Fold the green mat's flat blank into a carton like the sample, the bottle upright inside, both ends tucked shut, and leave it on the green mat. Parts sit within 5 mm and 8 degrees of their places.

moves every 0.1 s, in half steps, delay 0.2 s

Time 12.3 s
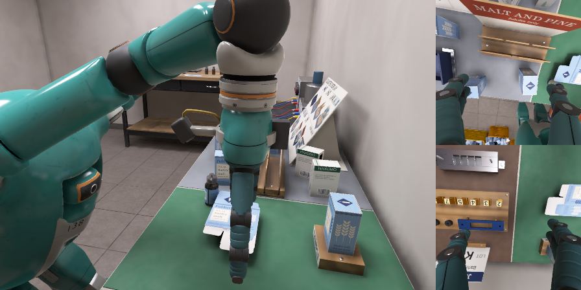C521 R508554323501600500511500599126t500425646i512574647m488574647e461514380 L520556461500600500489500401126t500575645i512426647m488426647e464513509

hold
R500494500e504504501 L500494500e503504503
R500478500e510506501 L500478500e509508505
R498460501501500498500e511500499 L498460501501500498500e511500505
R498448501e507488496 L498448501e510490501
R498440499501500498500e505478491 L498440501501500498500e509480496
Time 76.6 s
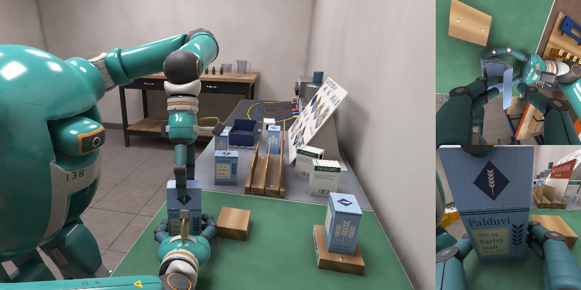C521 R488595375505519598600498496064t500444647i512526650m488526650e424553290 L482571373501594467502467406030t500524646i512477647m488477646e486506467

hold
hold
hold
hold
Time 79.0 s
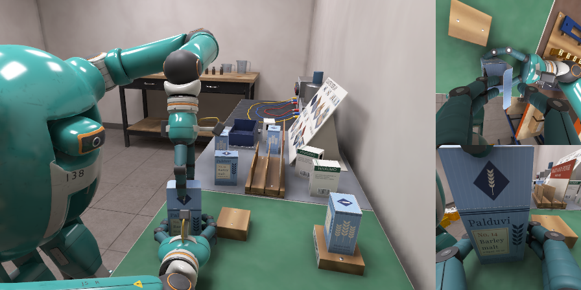C521 R488595375505519598600498496064t500444647i512526650m488526650e424553290 L482571373501594467502467406030t500524646i512477647m488477646e486506467

L500506487515498500500
L499506489515498500500i500505500m500504500
L499508498510498501500t500499500i500501500m500501500
L499512510t500496499i500503499m500502500
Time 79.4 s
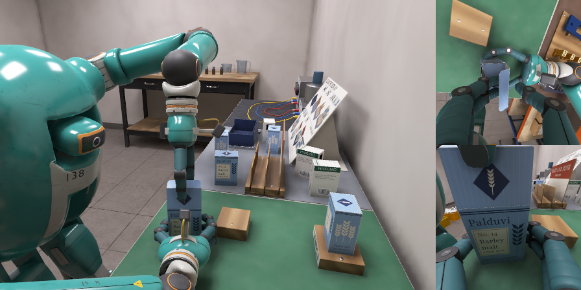C521 R488595375505519598600498496064t500444647i512526650m488526650e424553290 L482572371501596473503473404022t500519646i512481647m488480646e486505462

L501516519498500499500t500499500i500502500m500503500
L500518515494500498500t500496498i500503499m500502499
L500518508494500500500t500501500i500500501m500502500
L500510508490500499500
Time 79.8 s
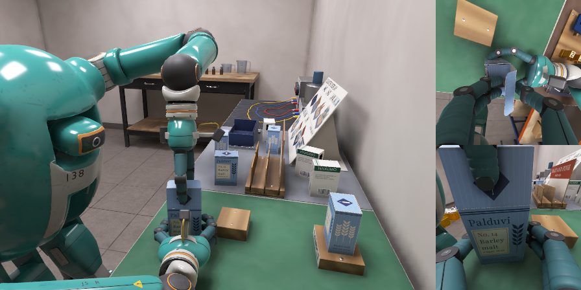C521 R488595376505519598600498496064t500444647i512526650m488526650e424553290 L482575373502597475504475403017t500517645i512483646m488482646e486506462

L500500513487500500500t500502501m500500501
L500494515496500501500
L499492516504500501500
L498488522492502500500i500500499
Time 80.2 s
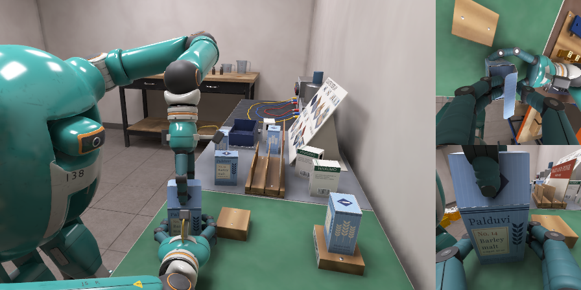C521 R488595376505519598600498495064t500444647i512526650m488526650e424553290 L482576375501595468504468405018t500518646i512483647m488483646e487508468

L498486529475502499500
L501488534475500499500e497502574
L499494531
L498506520511500499500
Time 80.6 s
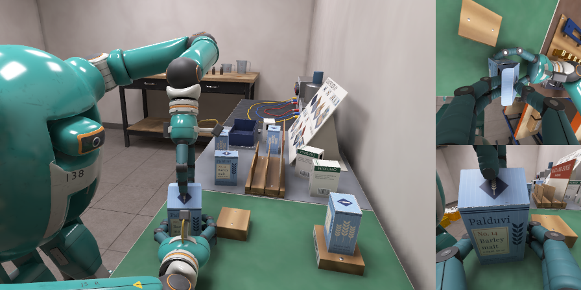C521 R488595375505519598600498495064t500444647i512526650m488526650e424553290 L482574380501591459503459409019t500519646i512483646m488483647e487508477

L499514510529500500500
L500504500537500502500
L501488488539500503500
L501486469539500503500
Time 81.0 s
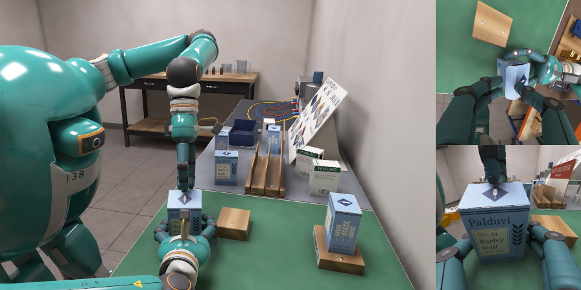C521 R488595375505519598600498495064t500445647i512526650m488526650e424553290 L482575385502594465503465406019t500519646i512483646m488483647e486506479

L500496456535500502500
L499510462
L500518477496500499500
L502516499482498499500
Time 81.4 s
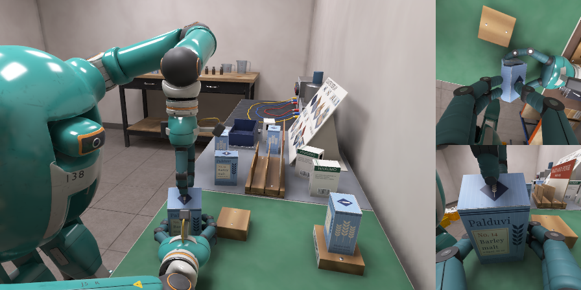C521 R488595375505519598600498496064t500445647i512526650m488526650e424553290 L482573378500600495503495400019t500518646i512483646m488483647e484502458

L500512513478500498500
L500508508486500498500
L499508502498500499500i500501501m500501500
L501508504506500502500
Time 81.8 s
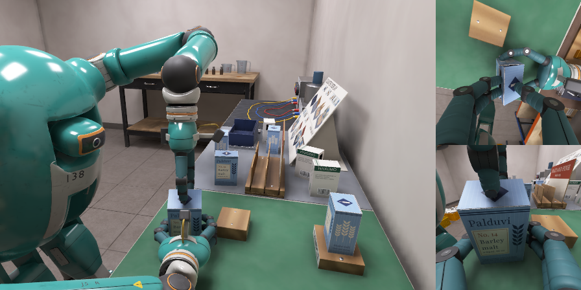C521 R488595376505519598600498496064t500445647i512526650m488526650e424553290 L482576378501599484503483401019t500518646i512482646m488483647e485505461

L501508511508500500500i500501500
L499504518504500499500t500499499
L498500522498500499500
L500498521496500501500t500498499
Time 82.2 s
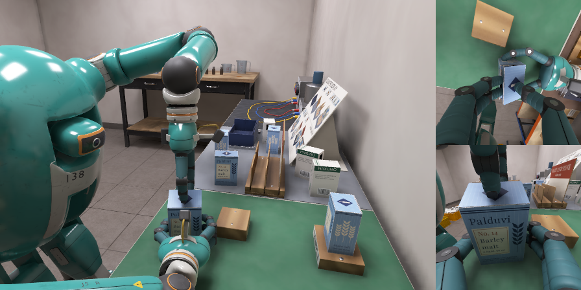C521 R488595376505519598600498496064t500445647i512526650m488526650e424553290 L482577380501599486503486401018t500519646i512484647m488484646e485505461

L499498516496500501500
L500502508t500500501
L499506502
L500510500
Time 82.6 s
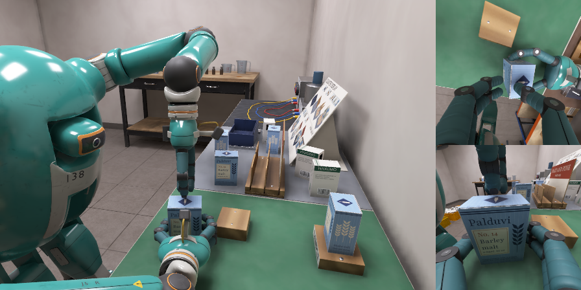C521 R488595376505519598600498496064t500445647i512526650m488526650e424553290 L482577384501599484504484401017t500517645i512484646m488484647e486504467

L501510498
L500506500500500500500
L500504500t500501500
L501488498498500499500t500502500
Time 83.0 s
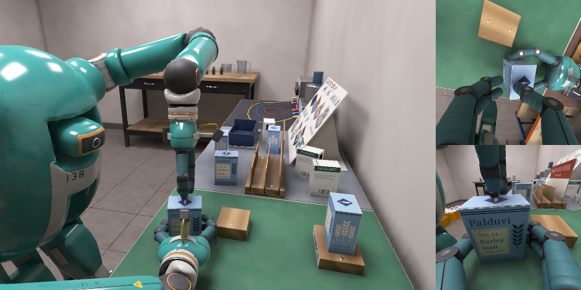C521 R488595376505519598600498495064t500445647i512526650m488526650e424553290 L481578384501599483503483401016t500516645i512484646m488484647e486505467

L501470496
L500454492496500499500e491474502
L500452487496500501500e492476500
L500470492e494484498
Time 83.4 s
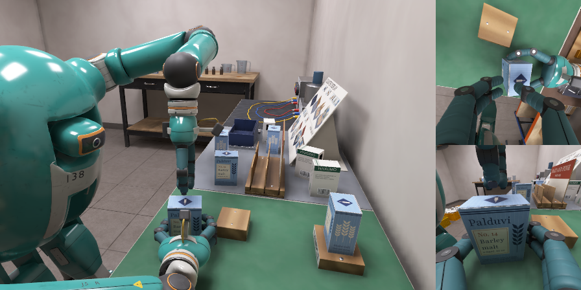C521 R488595375505519598600498496064t500445647i512526650m488526650e424553290 L482575383501598482503482402017t500518645i512484646m488484647e486504468

Le499496502
hold
L500500500
hold
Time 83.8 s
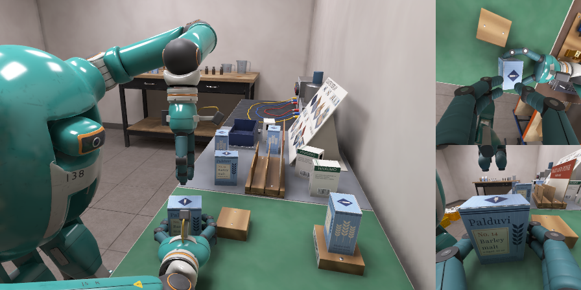C521 R488595376505519598600498496064t500445647i512526650m488526650e424553290 L482568382501598480503480402018t500518645i512484646m488484647e484500468

hold
Rt500502499i500496499m500495499 L503466518
Rt500501500i500499500m500499500 L508430538
R500500500t500499500i500501500m500501500 L509414546
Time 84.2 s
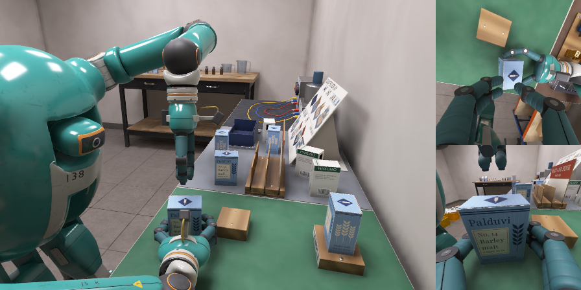C521 R488595375505519598600498495064t500445647i512526650m488526650e424553290 L482568382501598480503480402018t500518645i512484646m488484647e485500468

Rt500498501i500503500m500503500 L507418546
Rt500497500i500504499m500504499 L507418546500500500500
R500498494t500496500i500505499m500505499 L507422542
R499492468t500490499i500517497m500517497 L503452526
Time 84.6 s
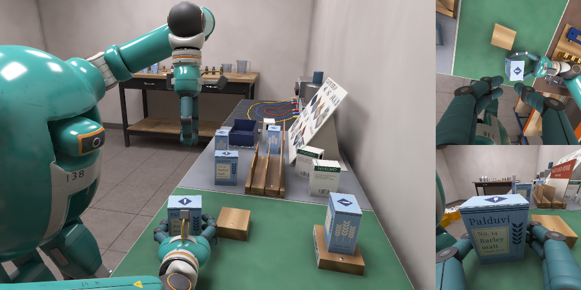C521 R488595375505519598600498495068t500442647i512527650m488527650e424553290 L484549392501598480504480402018t500518645i512484646m488484647e482493478

R498482441t500483498i500530497m500530497
R498474429t500487499i500530498m500530498
R497466430i500520498m500520498
R498458437
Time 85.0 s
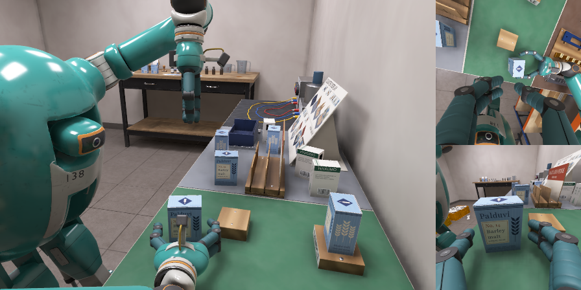C521 R487592367505519598600498495102t500429646i512548648m488548648e421551288 L484541396501598480504480402018t500518645i512484646m488484647e479490483

R497456445t500501500 L502500501
R499472466t500504500
Rt500506500 L500500500
Rt500507499
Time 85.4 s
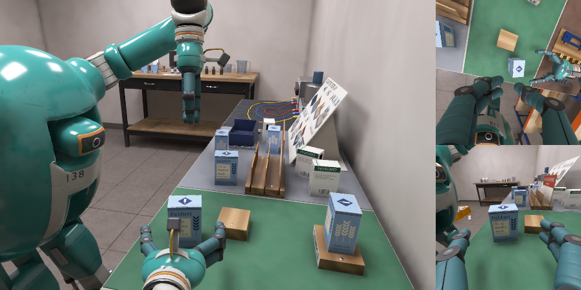C521 R487584355505519598600498495118t500426646i512561646m488561646e417544284 L485541396501598480504480402018t500518645i512484646m488484647e479490483

Rt500507499
Rt500507499
Rt500504500
hold
hold
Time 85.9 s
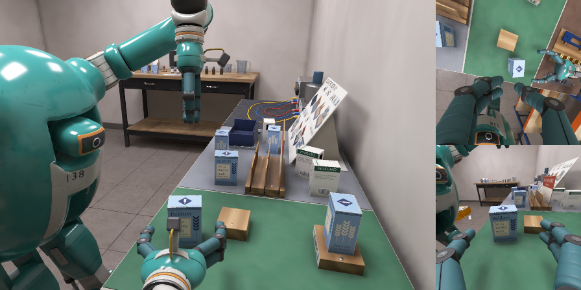C521 R487583353505519598600498495109t500436645i512561646m488561646e416543284 L485541396501598480504480402018t500518645i512484646m488484647e479490483

hold
hold
hold
hold
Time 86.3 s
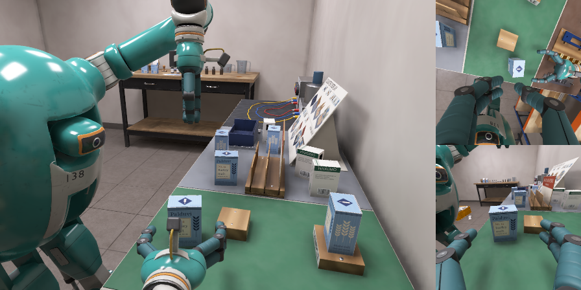C521 R487583353505519598600498495107t500437645i512561646m488561646e417543284 L485541396501598480504480402018t500518645i512484646m488484647e479490483

hold
hold
hold
hold
